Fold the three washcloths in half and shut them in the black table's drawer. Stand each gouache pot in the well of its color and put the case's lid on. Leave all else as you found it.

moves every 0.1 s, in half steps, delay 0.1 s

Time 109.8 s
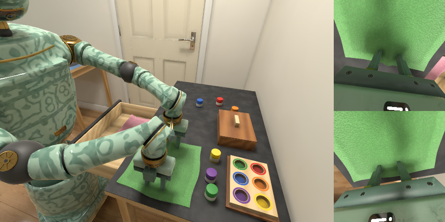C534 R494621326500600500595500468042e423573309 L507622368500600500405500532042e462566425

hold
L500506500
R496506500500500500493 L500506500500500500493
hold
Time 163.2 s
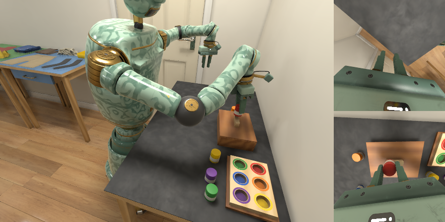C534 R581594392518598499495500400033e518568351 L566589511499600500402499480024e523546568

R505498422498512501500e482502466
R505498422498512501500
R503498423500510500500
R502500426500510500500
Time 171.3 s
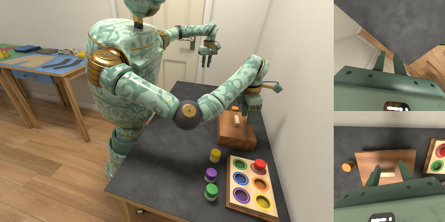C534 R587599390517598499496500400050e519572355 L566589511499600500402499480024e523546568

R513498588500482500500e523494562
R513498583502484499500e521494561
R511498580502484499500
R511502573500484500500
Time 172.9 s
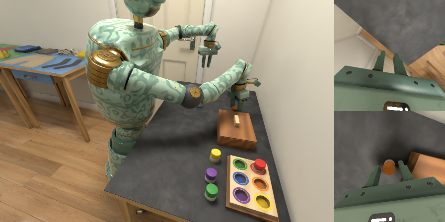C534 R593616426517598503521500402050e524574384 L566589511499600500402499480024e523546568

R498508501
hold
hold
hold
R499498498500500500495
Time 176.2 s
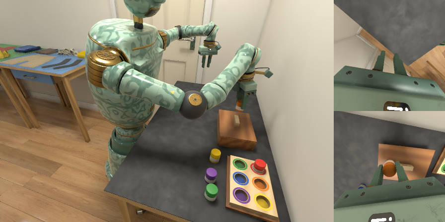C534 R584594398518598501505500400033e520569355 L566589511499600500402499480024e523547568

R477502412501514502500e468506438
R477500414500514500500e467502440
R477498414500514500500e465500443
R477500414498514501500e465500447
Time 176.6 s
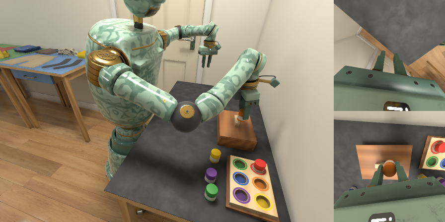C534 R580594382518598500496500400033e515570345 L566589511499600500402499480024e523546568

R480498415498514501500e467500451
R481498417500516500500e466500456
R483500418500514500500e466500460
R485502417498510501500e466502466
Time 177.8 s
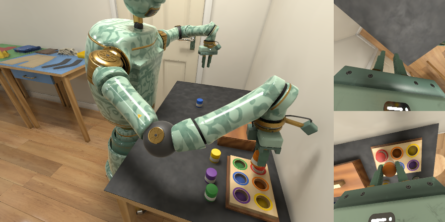C534 R575599330516599495472500404033e498573327 L566589511499600500402499480024e523546568

R508522473499504498500
R510524476
R509522485
R506518493
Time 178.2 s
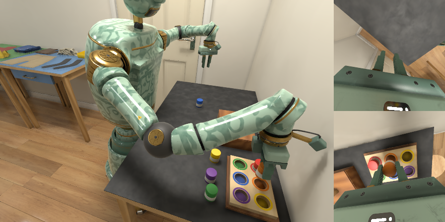C534 R577603324517598495470500405033e498574328 L566589511499600500402499480024e523546568

hold
hold
R500498500
R500498500500502500500
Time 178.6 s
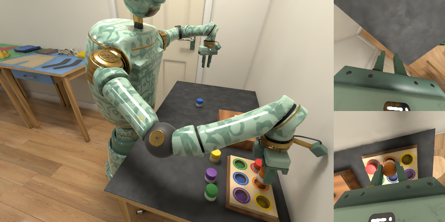C534 R577606324517598495470500405033e499575328 L566589511499600500402499480024e523546568

R500498500
hold
hold
R498500501
R498504501
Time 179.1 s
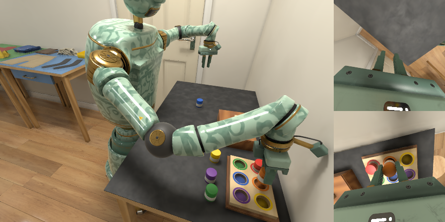C534 R578606323517598495469500405033e499575328 L566589511499600500402499480024e523546568

R500506500
R500506500
R500506500
R500508500
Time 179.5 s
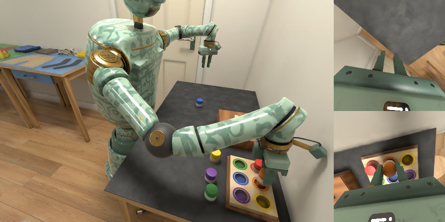C534 R578608323517598495469500405033e499576329 L566589511499600500402499480024e523546568

R498508501
R498506501
R498506501
R500506500
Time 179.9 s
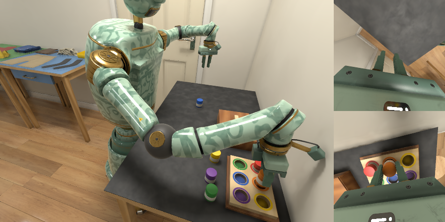C534 R578609323517598495469500405033e498577329 L566589511499600500402499480024e523546568

R500506500
R498504501
R498504501
R497504499
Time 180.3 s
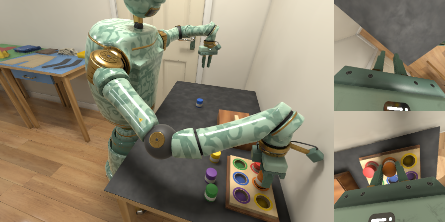C534 R578611323517598495469500405033e498577329 L566589511499600500402499480024e523546568

R500506500
R500506500
R500506500
R498506501
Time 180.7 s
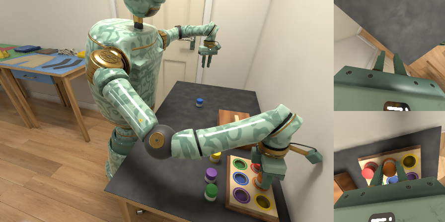C534 R578612323517598495469500405033e498578329 L566589511499600500402499480024e523546568

R498506501
R498504501
R498506501
R498506501
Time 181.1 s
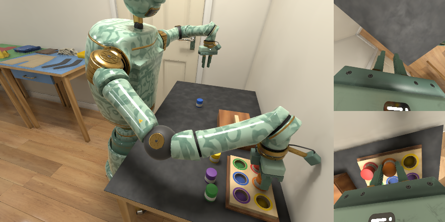C534 R578613323517598495469500405033e498579329 L566589511499600500402499480024e523546568

R500504500
hold
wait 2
R499500498500500500510
hold
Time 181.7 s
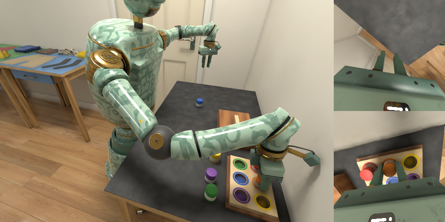C534 R578614323517598495469500405033e498579330 L566589511499600500402499480024e523546568

hold
hold
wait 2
R498486501
R498472501
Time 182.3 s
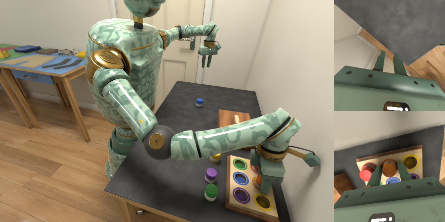C534 R578614323517598495469500405043e498579329 L566589511499600500402499480024e523546568

R499464503
R499464503
R495470504e504494500
R489480511498500501503
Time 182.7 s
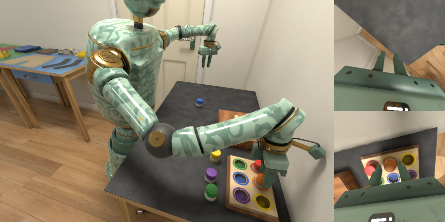C534 R578607324517598495469500405043e499576329 L566589511499600500402499480024e523546568

R476488525
R461490536500500500503
R446490546
R439492551
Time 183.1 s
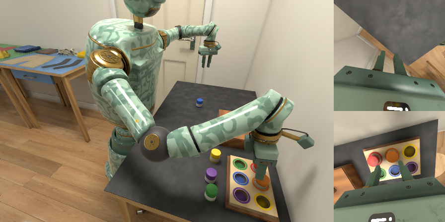C534 R570604331517598494469500405049e493577325 L566589511499600500402499480024e523546568

R442496552
R447498550501498502500
R449502549
R449506549e475502487
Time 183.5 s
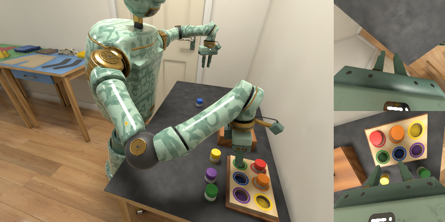C534 R560604340517598494470499405049e487577321 L566589511499600500402499480024e523546568

R451508549e476506490
R456510544
R468512533
R480514519
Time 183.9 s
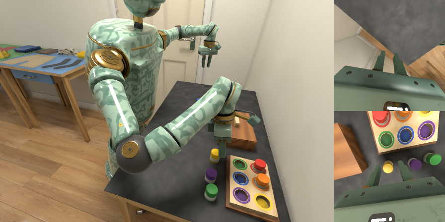C534 R551606350517598494470499405049e483578319 L566589511499600500402499480024e523546568

R489518511
R495522504
R498526501
R500528500
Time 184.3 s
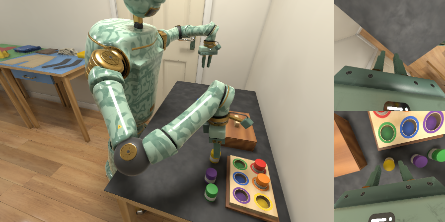C534 R549611351516599494470500405049e480581319 L566589511499600500402499480024e523546568

R498528501
R498520501
R498510501
hold
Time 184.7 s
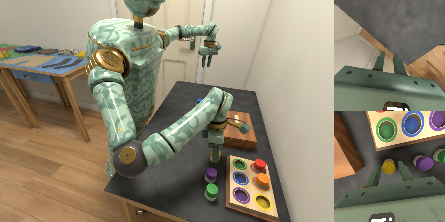C534 R549615351516599494470500405049e479583320 L566589511499600500402499480024e523546568

hold
hold
R499500498500500500495
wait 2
R498498501500500500495
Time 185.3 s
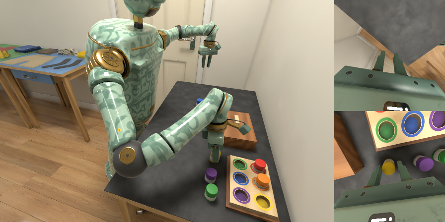C534 R549616351516599494470500405044e479584320 L566589511499600500402499480024e523546568

hold
R500498500500500500495
hold
R500500500500500500495
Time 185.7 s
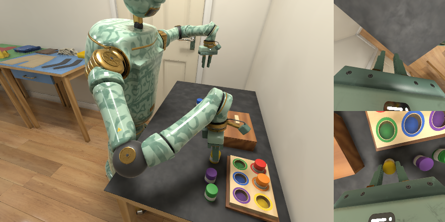C534 R549615351516599494470500405034e479583320 L566589511499600500402499480024e523546568

hold
R498500501500500500495
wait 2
R500484500
R500466500e508484494
R500452500499502498500
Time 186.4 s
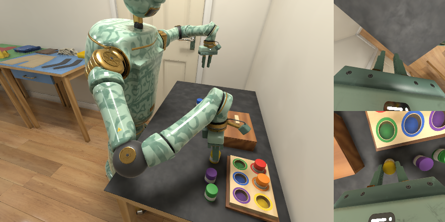C534 R549615351516599495470500405033e480583320 L566589511499600500402499480024e523546568

R500452500
R500454500
R499460498
R504468488
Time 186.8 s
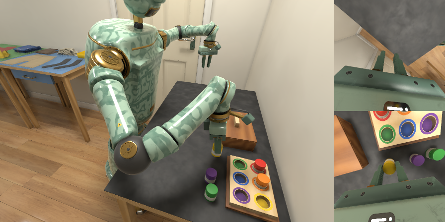C534 R549604351517598494469500405033e482575317 L566589511499600500402499480024e523546568

R507474471
R513478449
R519482431e494500496
R525486425
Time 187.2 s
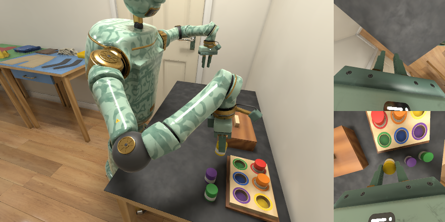C534 R551599344517598494469500405033e481572316 L566589511499600500402499480024e523546568

R527494428
R529496429
R532500430
R534502432
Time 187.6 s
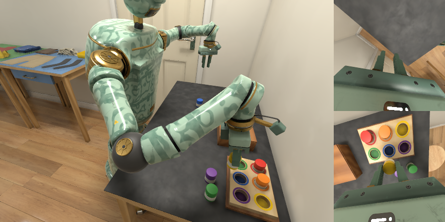C534 R556597330517598495469500405033e482573316 L566589511499600500402499480024e523547568

R538504434
R536502446e533506521
R534504456e533506523
R530508468
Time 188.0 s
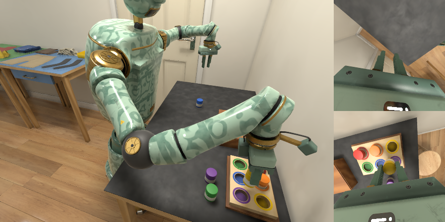C534 R564598317517598495469500405033e488574319 L566589511499600500402499480024e523547568

R528512478
R525516483500500500500
R522520486
R516518491
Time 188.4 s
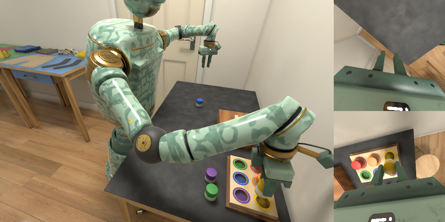C534 R570601311516599495469500405033e493574323 L566589511499600500402499480024e523546568

R511512495
hold
hold
R498500501
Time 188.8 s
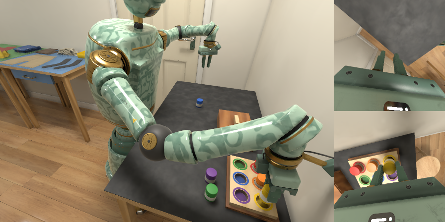C534 R572604310516599495469500405033e496574325 L566589511499600500402499480024e523546568

R498500501
hold
R500498500
hold
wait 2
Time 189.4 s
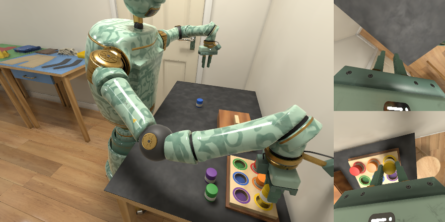C534 R572604310516598495469500405033e496574325 L566589511499600500402499480024e523546568

R498502501
R500504500
R500506500
R501508502
R498508501
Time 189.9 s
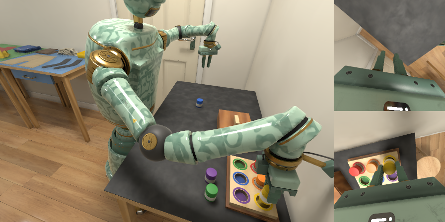C534 R573605310516598495469500405033e496575326 L566589511499600500402499480024e523546568

R498506501
R498506501
R500506500
R500506500
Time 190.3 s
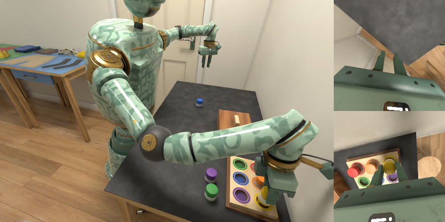C534 R572607310516598495469500405033e495576326 L566589511499600500402499480024e523546568

R500504500
R498504501
R498506501
R498506501
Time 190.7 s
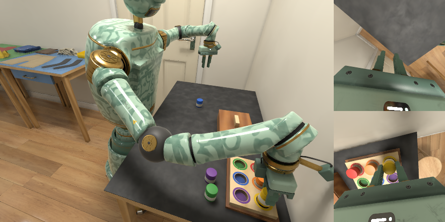C534 R573608310517598495469500405033e495576326 L566589511499600500402499480024e523546568

R500506500
R500506500
R498506501
R498504501
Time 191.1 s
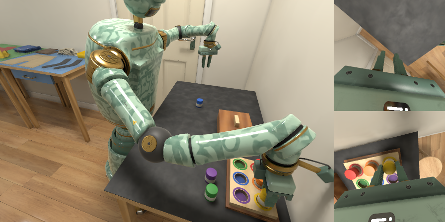C534 R573610310516598495469500405033e495577326 L566589511499600500402499480024e523546568

R497504499
R500506500
R500506500
R498504501
